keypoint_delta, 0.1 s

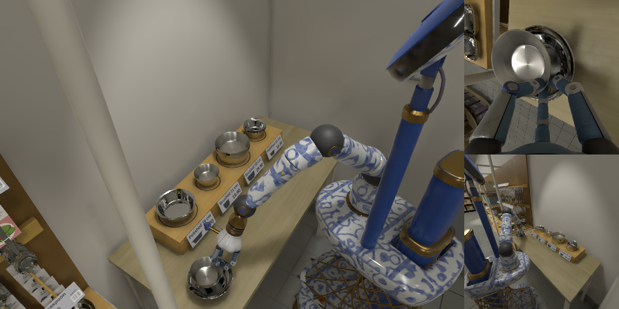R -103 1022 620, -40 87 -28, 71 49 51, 5, tips 0 -3 144, 10 11 150, -11 10 149. Camera 1107, -4 65 76, 100 5 0

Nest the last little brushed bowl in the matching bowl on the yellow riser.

R500453509503501504496497499t500512492i497493498m501494499
